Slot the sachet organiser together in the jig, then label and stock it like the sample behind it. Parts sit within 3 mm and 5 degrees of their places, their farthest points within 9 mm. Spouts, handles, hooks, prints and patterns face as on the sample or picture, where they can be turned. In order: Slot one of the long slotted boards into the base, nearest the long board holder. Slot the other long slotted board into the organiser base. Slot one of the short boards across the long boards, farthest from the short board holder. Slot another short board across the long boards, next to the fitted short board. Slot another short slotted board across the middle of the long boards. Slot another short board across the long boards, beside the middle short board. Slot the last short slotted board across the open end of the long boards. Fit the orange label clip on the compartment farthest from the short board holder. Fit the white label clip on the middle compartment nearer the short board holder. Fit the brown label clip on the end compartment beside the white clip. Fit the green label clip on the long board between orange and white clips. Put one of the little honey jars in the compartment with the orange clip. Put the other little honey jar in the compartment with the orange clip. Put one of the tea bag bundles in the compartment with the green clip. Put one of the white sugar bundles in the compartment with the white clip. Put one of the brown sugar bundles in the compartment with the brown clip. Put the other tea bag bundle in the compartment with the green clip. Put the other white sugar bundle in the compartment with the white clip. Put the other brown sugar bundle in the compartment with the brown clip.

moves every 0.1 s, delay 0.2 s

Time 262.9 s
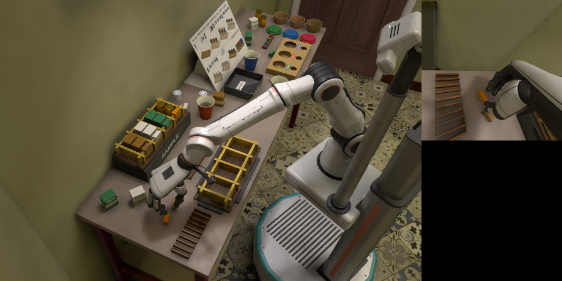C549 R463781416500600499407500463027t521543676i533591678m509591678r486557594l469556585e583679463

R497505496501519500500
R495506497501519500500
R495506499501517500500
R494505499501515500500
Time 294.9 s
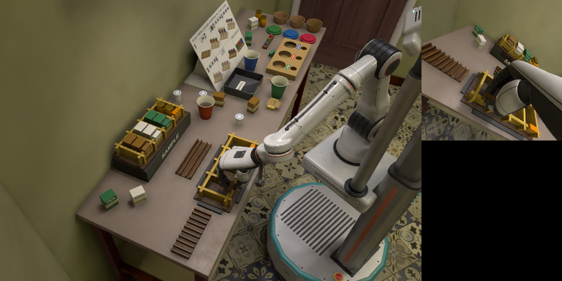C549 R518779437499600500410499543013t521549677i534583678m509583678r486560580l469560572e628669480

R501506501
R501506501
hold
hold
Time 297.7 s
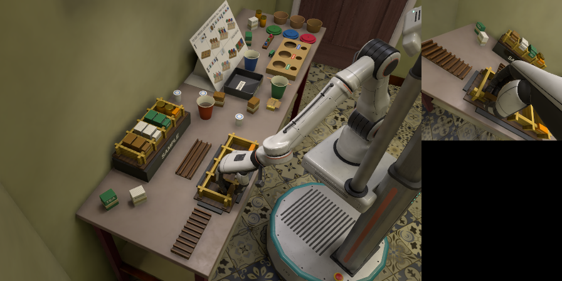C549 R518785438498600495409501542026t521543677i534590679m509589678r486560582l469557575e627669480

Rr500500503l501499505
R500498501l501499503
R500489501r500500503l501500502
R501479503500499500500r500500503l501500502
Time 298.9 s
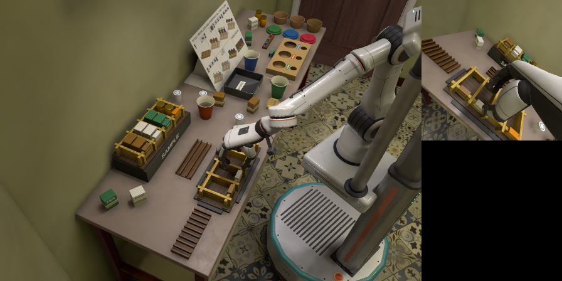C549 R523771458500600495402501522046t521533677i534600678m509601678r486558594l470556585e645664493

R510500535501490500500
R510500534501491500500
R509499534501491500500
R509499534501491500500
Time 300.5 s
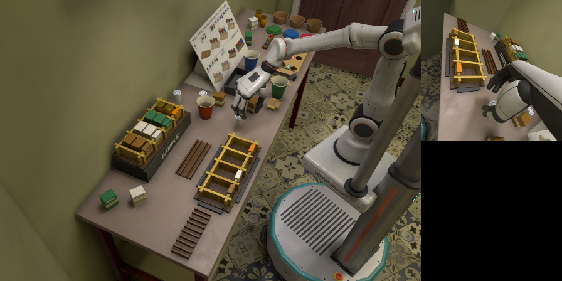C549 R542771533500600498413499450049t521531677i534601678m509601678r486558594l470556585e643664503

R514501552501485499500
R515501553502484499500
R515501553502484499500
R514501551501485498500
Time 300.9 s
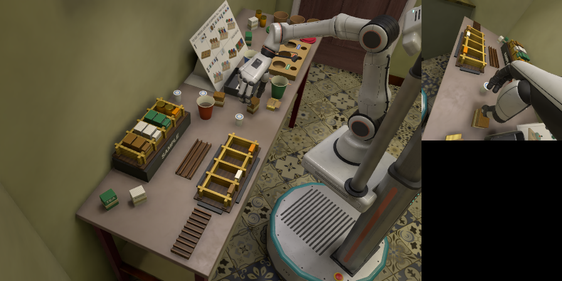C549 R547771553499600498425498434049t521531677i534601678m509601678r486558594l470556585e636667513

R513501547501486498500
R511501538501489499500
R509501528501492499500
R505501516501495498500
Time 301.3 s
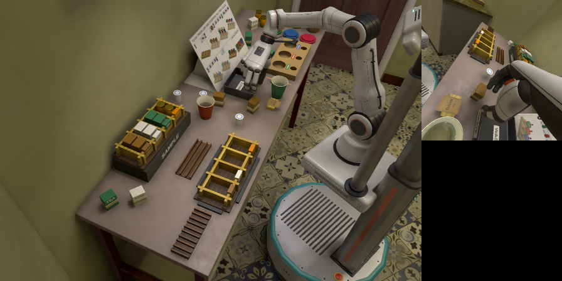C549 R553771577499600499443498418049t521531677i534601678m509601678r486558594l470556585e627675531

R502500507
hold
hold
R501500499
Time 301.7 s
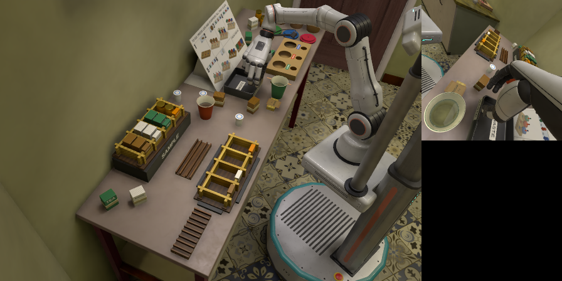C549 R555771583500600499448499414049t521531677i534601678m509601678r486558594l470556585e625678535

hold
hold
R501500499
hold
R501499499
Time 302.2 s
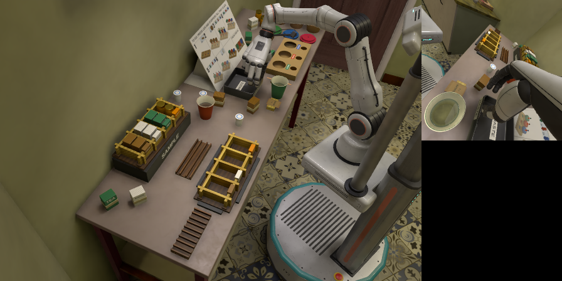C549 R555771583500600500448500414049t521531677i534601678m509601678r486558594l470556585e625677534

hold
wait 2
B503496500
B508488500
B514478500
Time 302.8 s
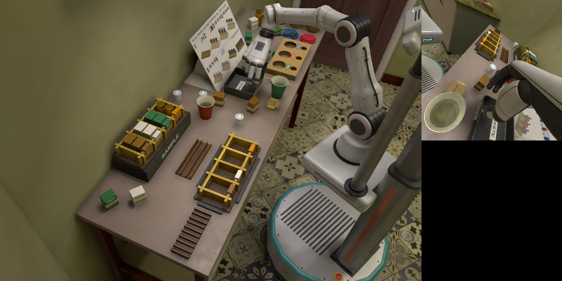C549 R555771583500600500448500414049t521531677i534601678m509601678r486558594l470556585e625677535

B519470501
B523463501
B527456501
B531451500
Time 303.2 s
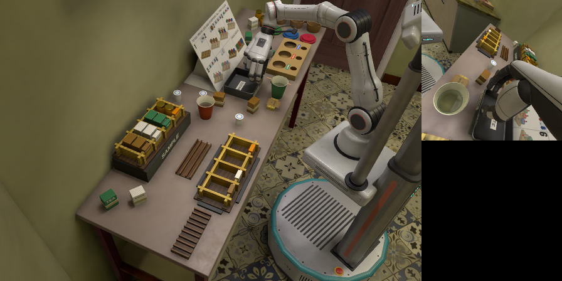C549 R558771594500600500449500414049t521531677i534601678m509602678r486558594l470556585e630677548

B534447501
B535444501
B536443501
B536443500
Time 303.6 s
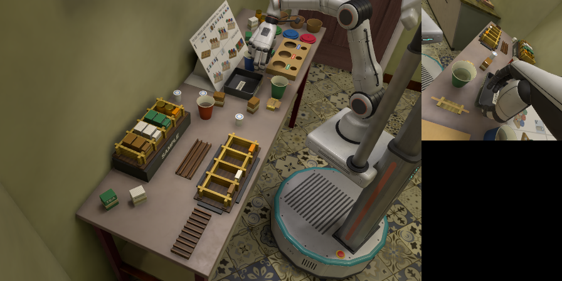C549 R565771615500600500449500414049t521531677i534601678m509601678r486558594l470556585e635677567

B535445501
B533447501
B530451501
B527456500
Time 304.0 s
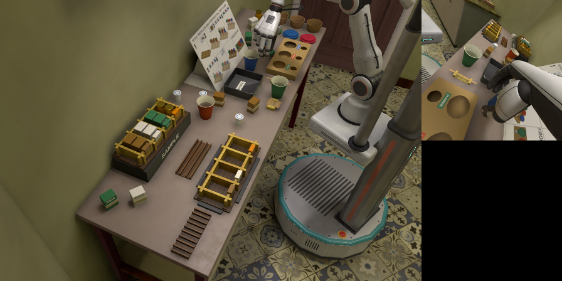C549 R574771643500600499449500414049t521531677i534601678m509601678r486558594l470556585e644677595

B524463500
B519471500
B513479501
B508487501
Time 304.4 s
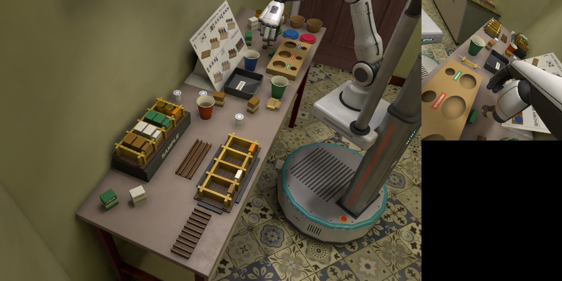C549 R581771665500600499449499414049t521531677i534601678m509601678r486558594l470556585e651677616

hold
hold
hold
hold
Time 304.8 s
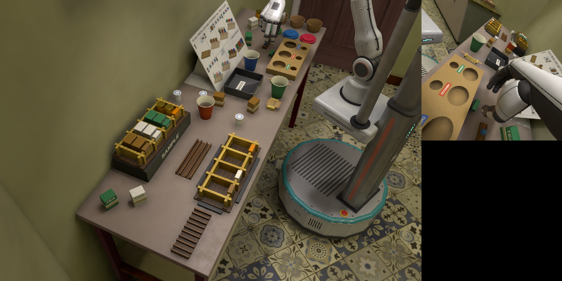C549 R583771671500600499449499414049t521531677i534601678m509601678r486558594l470556585e653677623

hold
R502499501498500497500
R502500502496500494500
R502503504494500490500
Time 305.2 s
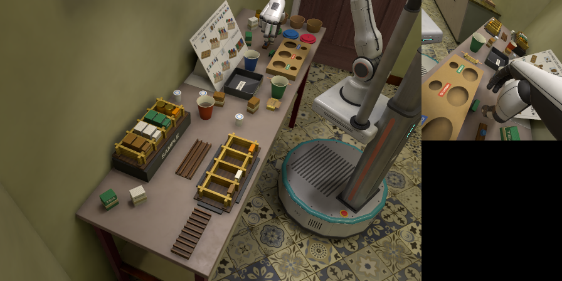C549 R583771671500600500449500414049t521531677i534601678m509601678r486558594l470556585e653677623

R503507504493501488500
R503521503495501491500
R502534501498500495500
R502532499
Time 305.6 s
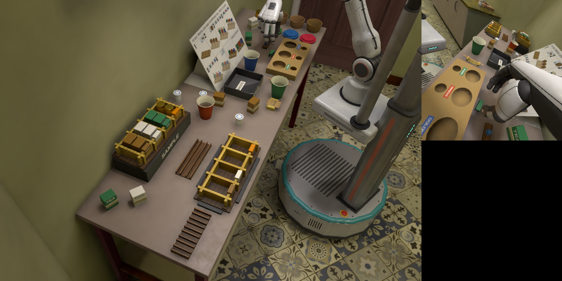C549 R584774672515598490448499414049t521531677i534601678m509602678r486558594l470556585e647685631

R501522499
R501509500
hold
hold
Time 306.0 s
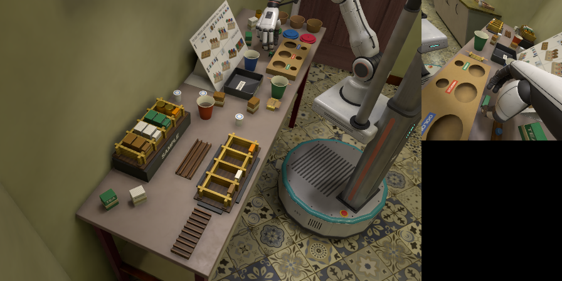C549 R585785673518598489449500414049t521531677i534601678m509601678r486558594l470556585e645688634

hold
hold
R500505499500502500500
R500511499500504500500
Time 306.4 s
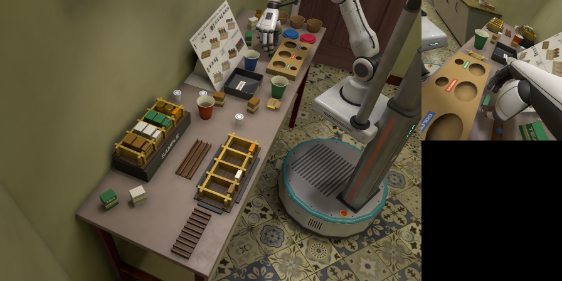C549 R585786673518598490449500414049t521531677i534601678m509602678r486558594l470556585e645688634

R501514499
R501513499500501501500
R501511499
R501508500
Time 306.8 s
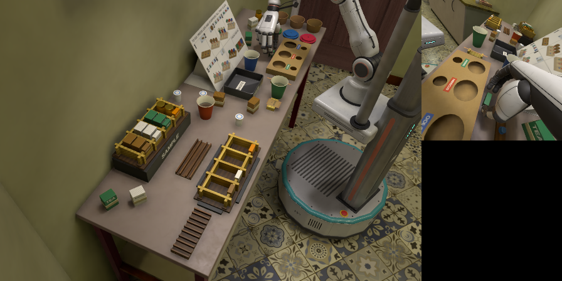C549 R585790672518598489446500416049t521531677i534601678m509601678r486558594l470556585e644689634

hold
hold
Rt500504500i500496500m500498500
Rt500506500i500494500m500492500
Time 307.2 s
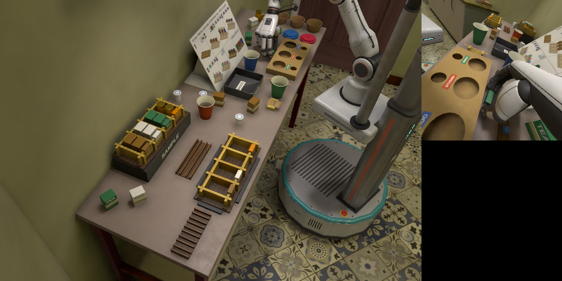C549 R585794672517598488445500416049t521531677i534601678m509602678r486558594l470556585e644690635

Ri500494500m500490500
Rt500505500i500494500m500495500
Rt500501500i500499500m500501500
Rt500506498i499498499m500499499r500500499l500500499
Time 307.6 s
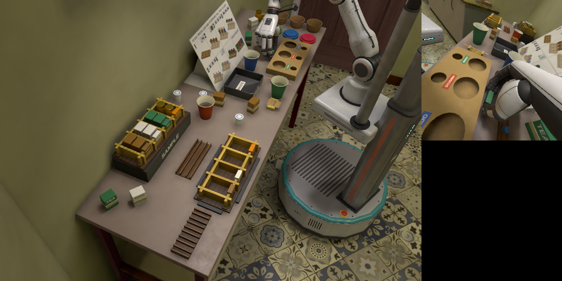C549 R585794672517598489445500416038t522536677i534596678m509595678r486558594l470556585e644690635

Rt500510498i499496499m500496499r500500496l501500496
Rt500506498i499497499m500497499
R501498499t501506499i499496499m500497499r500500496l501501496
R501489499t501507499m500496499r500500496l501501496
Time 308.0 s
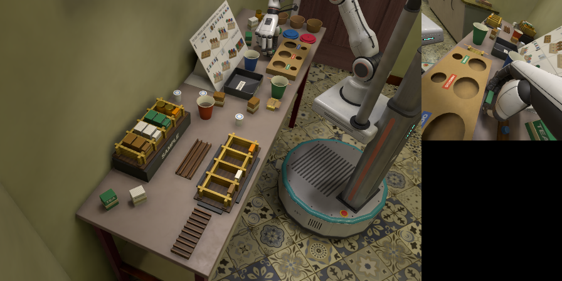C549 R585794672517598489445500416036t521538676i534595678m509595678r486557592l470556584e644690635

R501478500t501508499i500495499r500500496
R500464500r500501496l500501497
R500455498r500501496l500501497
R497453489
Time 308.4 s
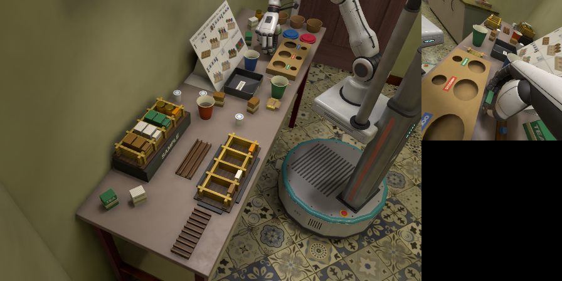C549 R585790672517598489445500416036t522538677i533594678m509594678r486557587l471557578e645688634

R494457478500499500500t501510498i499495499m500495499r499501496l500501497
R490471464t501512497m500495498l500501497
R486487453500499501500i499494499r499501497
R484497448501499501500r500502498l500501498
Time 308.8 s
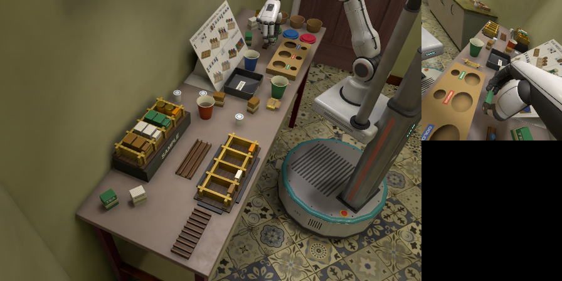C549 R582769666516598490446500416035t522538677i534594678m509594678r486558582l470558574e649680624

R484498447501499502500m499494498
R484499447r500502499
R485499448500499502500
R484499447500499503500
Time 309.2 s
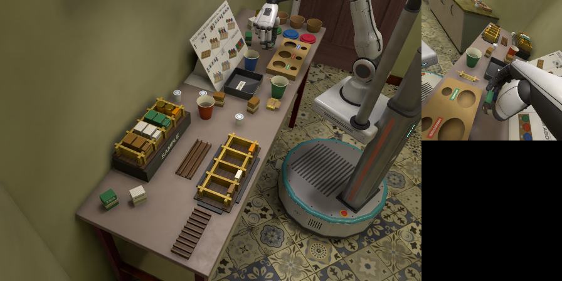C549 R576768646515598491447501415035t522538676i534594678m509594678r486560579l469559572e651675615

R484499448500499503500
R485499448
R485499448500499503500
R484499448
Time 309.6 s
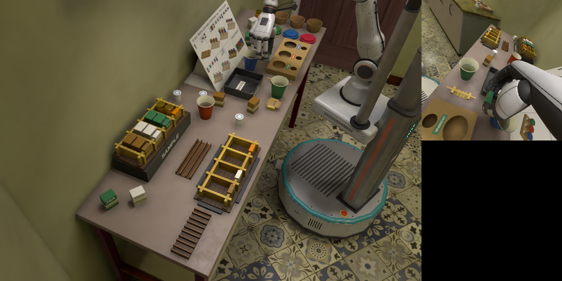C549 R568768621513599493449501414035t522538676i534594678m508594678r486561579l469559572e653670602

R484499447500499503500
R484499448500499503500
R485499448500500503500
R484499448500500503500
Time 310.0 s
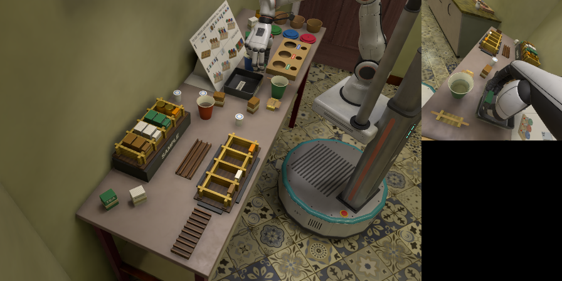C549 R561768598511599495451501413035t522538676i534594678m508594678r486561579l469559572e655668595

R484499448500499503500
R484499448500499503500
R484499449500499503500
R484499449500499503500
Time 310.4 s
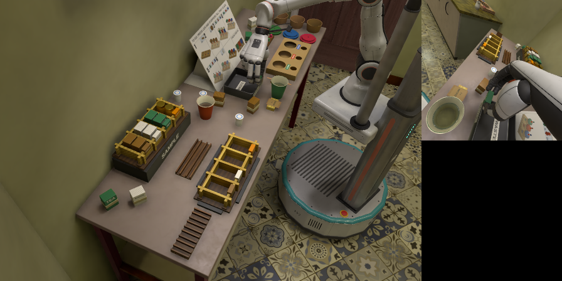C549 R553767575509600496452501412035t522538676i534594678m508594678r486561579l469559572e654668590

R484499448500499503500
R484499448500499503500
R483499448500499504500
R483499449
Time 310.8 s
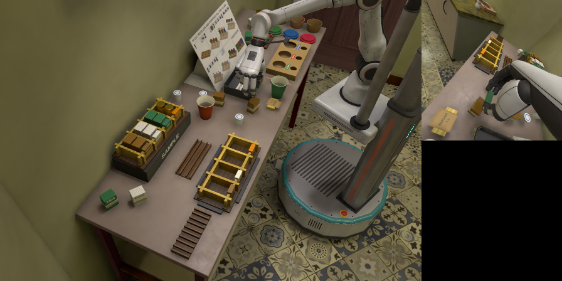C549 R547767556507600498453501412035t522538676i534594678m508594678r486561579l469559572e651669586

R484500448499499503500
R485501448
R486502448
R488503447499499501500
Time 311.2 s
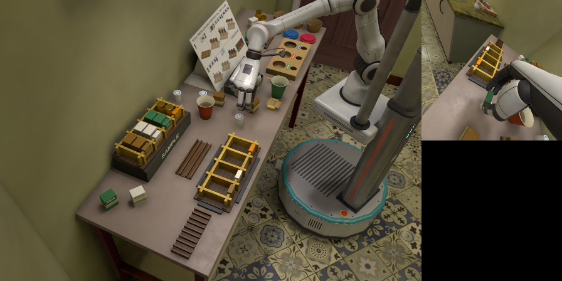C549 R540767533504600499455501411035t522538676i534594678m508594678r486561579l469559572e645672580

R490505446498499500500
R493506447497499499500
R494508447497499498500
R496510448497499496500
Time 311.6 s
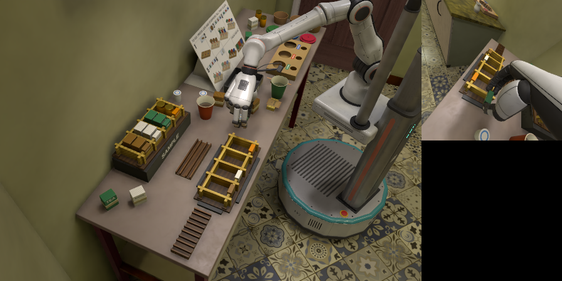C549 R534769507506600498456501410035t522538676i534594678m508594678r486561579l469559572e634678569

R499512449496500495500t500511498i499493498
R501512452496500495500
R502511457496500495500
R502509467496500496500
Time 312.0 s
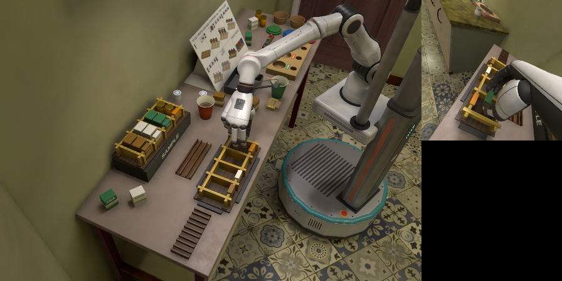C549 R533773487512599496457501410035t522538676i534594678m508594678r486561579l469559572e627685562

R501507478497500497500
R501503490
R500501498t501510498i499495499m501496499
Rt500508498i499496499m501497499
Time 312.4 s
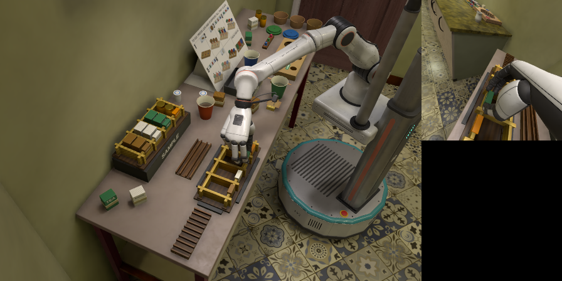C549 R534777472519598492458501409035t521538677i534593678m508594678r486561579l469559572e622693555

hold
R500499501499500500500
Rt501508498i499496499
R501501501
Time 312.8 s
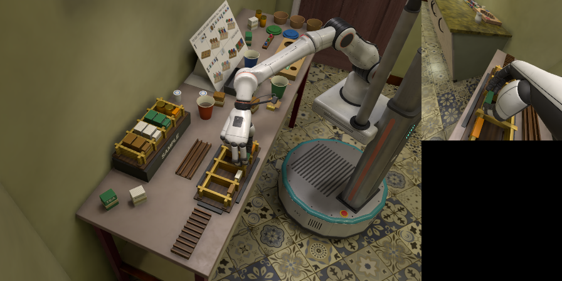C549 R534777471519598491458500409035t521537676i534593678m509594678r486561579l469559572e622694555

R500505500499500500500
R500508500
R500509501
R501506501
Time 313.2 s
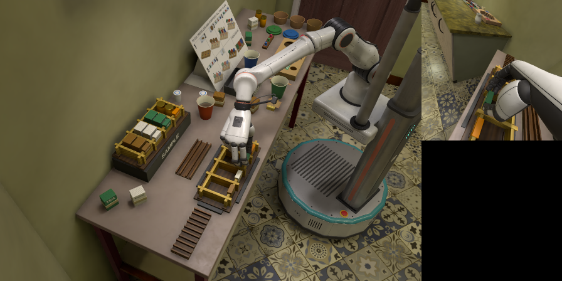C549 R534779471519598490458499409035t521537676i534594678m509594678r486561579l469559572e621694555

hold
hold
hold
hold
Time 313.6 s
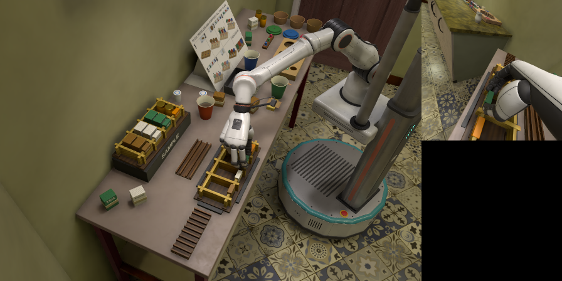C549 R534781471519598490458499409035t521537676i534593678m509594678r486561579l469559572e621695555

hold
R501499501500500499500
hold
R501499501
hold
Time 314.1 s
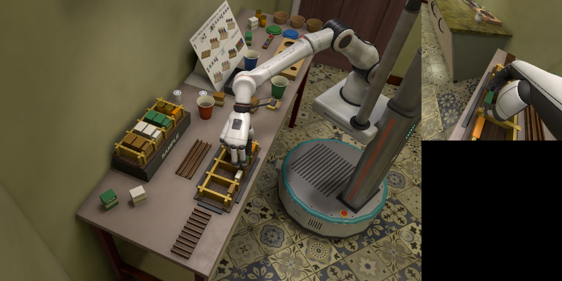C549 R534781471520597490458499409035t521537676i534594678m509594678r486561579l469559572e620695555

Rt502508499m499496499
Rt502506499i500497499m500497499
Rt500502500i500499500m500499500
Rt499500500i500501500m501501500
Rt499499500m500502500
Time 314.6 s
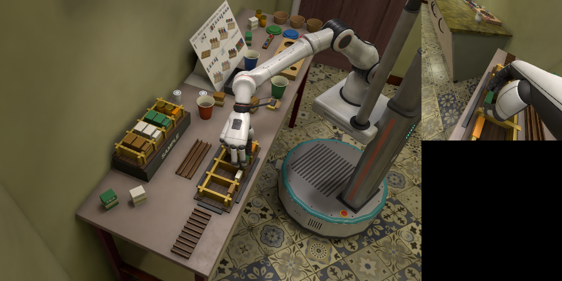C549 R534781471520597490458499409036t521537676i534594678m509594678r486561579l469559572e620695555

R501499501t500498500i500502500m500502500
Rt500497500i500502500m500503500
Rt500497500i500503500m500503500
Rm500503500
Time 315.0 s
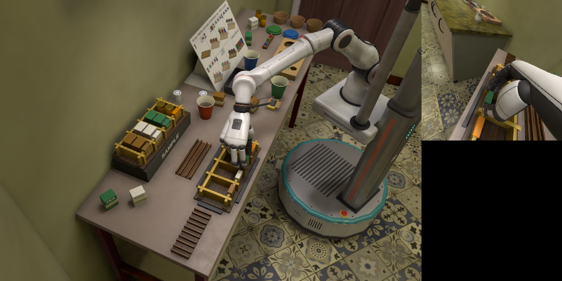C549 R534781471520597490458500409040t521535677i534596678m509596678r486561579l469559572e620695555

Rt500500499m500503500
Rt500501500
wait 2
R501498500
R501490501m500501501
R501481501500500501500r501500500l499500500
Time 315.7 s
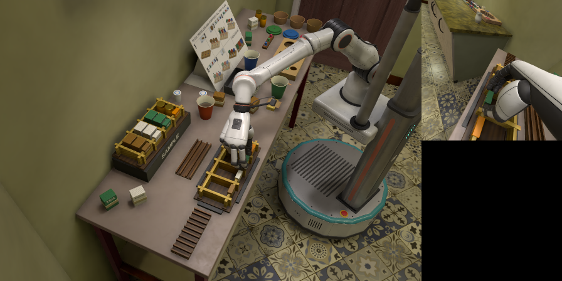C549 R534781471520597490458499409043t521534676i534598678m509599677r486561579l469559572e620695555

R502481500502500506500t500499500i500501500r501499502l499499502
R504489499505500511500r500497509l501497508
R506495499507500513500t501499500r499498507l501498505
R505497499506500513500l502498508
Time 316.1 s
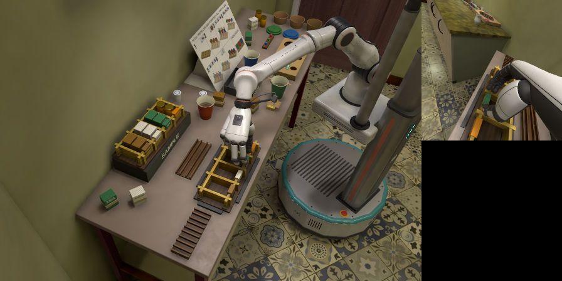C549 R534775471517598491458499409044t521534676i534599678m509600678r487560580l468559572e623692555

R503498500504500508500r500500503l501499506
Rr500500503
Rr500500503
Rt500503500i500496500m500497500r500499505l501500501
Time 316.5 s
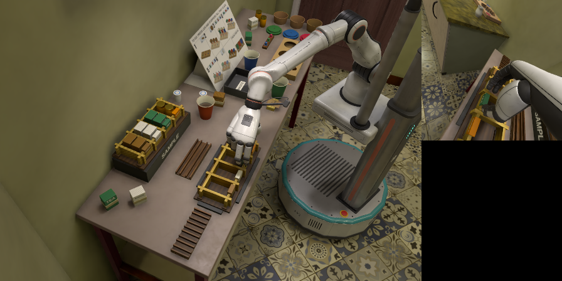C549 R535774471500600499457499410045t521533677i534599678m509600678r486558587l470556582e630686555

Rt500505500i500494500m500495500
Ri500494500m500494500
Rt500504500i500494500m500494500
Rt500504500i500494500m500494500
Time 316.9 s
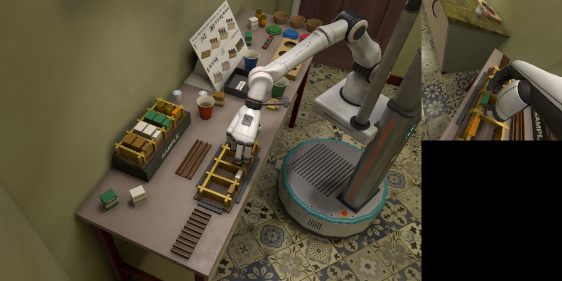C549 R535774471500600499457500409040t522536676i534596678m509597678r486557593l470556584e630686555

Ri500494500m500494500
Rt500504500i500494500m500494500
Rt500504500i500494500m500494500
Rt500504500i500494500m500494500
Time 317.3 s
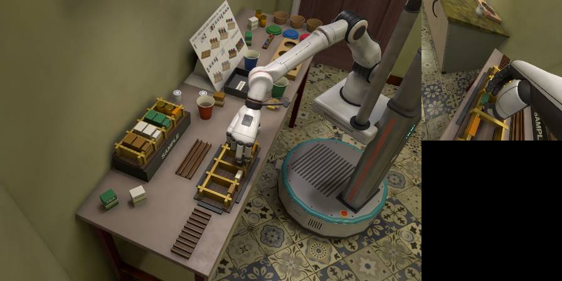C549 R535774471500600499458500409026t522541677i534587678m509589678r486557594l470556584e630686555

Rt500504500i500494500m500494500
Rt499504500i500494500m500494500
Rt499505500i500494500m500494500
Rt500505500i500494499m500494499
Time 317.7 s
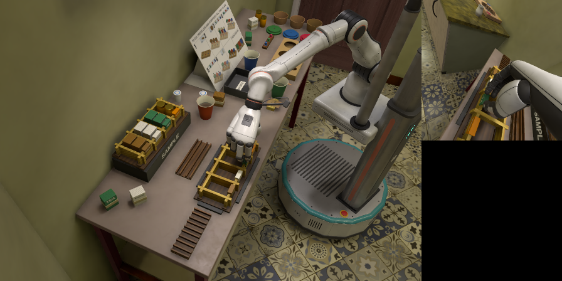C549 R535774471500600499458500409014t522546677i534580679m509581678r486557594l470556584e630686555

Rt500505500m500495499
Rt500505500m500497500
Rt500505500
R501500501t500505500
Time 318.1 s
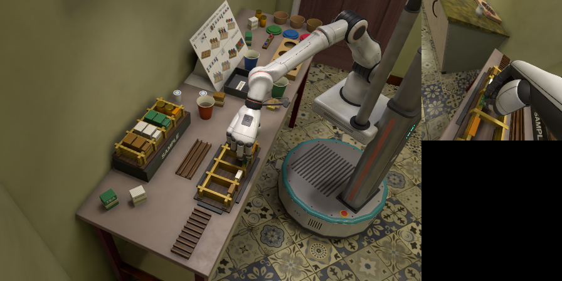C549 R535774471500600499458500409001t521552677i534573678m509574678r486557594l470556584e630686555

R501501501t500505500
R501503501t500503499i499499500m500499499
Rt501510497i498495499m499495498r500500497l500500498
Rt502518493i497491497m499491495r500500496l500500496
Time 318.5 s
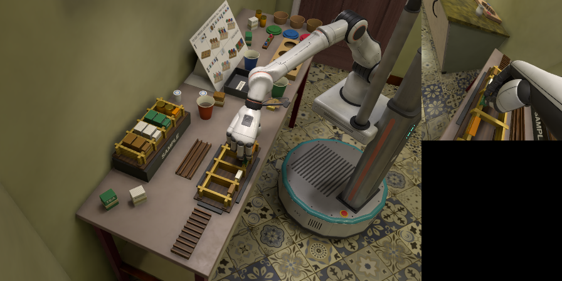C549 R535775471500600499458500409000t522557677i534573678m509573678r486557594l470556584e630686555

Rt502519492i498490496m499491495r500500496l501501496
Rt501511496i499495498m499495497r500500496l501501496
Rt500502499i500499499m500499499r500500496l501501496
Rt500499500i500501500m500501500r499500496
